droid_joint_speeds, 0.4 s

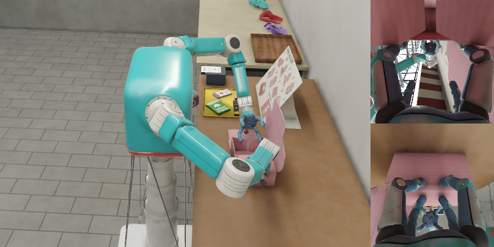R joints 62 63 -76 114 -85 48 98, 395 -156 92, -1 53 -85, -73 58 37, 37, tips 0 -25 123, 25 0 123, 0 26 123, -24 0 123. L joints 77 48 -118 99 -125 -45 148, 397 47 125, 2 -100 -8, 71 8 -70, 107, tips 0 61 124, 60 0 124, 0 -59 123, -60 0 123. Torso joints 465. Base. Camera 91 -1432 1174, 1 83 -56, 100 1 2

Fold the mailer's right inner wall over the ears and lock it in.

[0.03, -0.10, -0.09, -0.04, -0.21, 0.07, 0.16, 0.71, 0.000, 0.000, 0.000, 0.000, 0.000, 0.000, 0.000, -0.003, 0.001, -0.003, 0.000, 0.000, 0.00, 0.00, 0.00, 0.00, 0.00, 0.00, 0.00, 0.10, 0.000, -0.002, -0.001, 0.000, 0.000, 0.000, 0.000, 0.000, 0.000, 0.000, 0.000, 0.000, 0.000, 0.000, 0.000, 0.000]
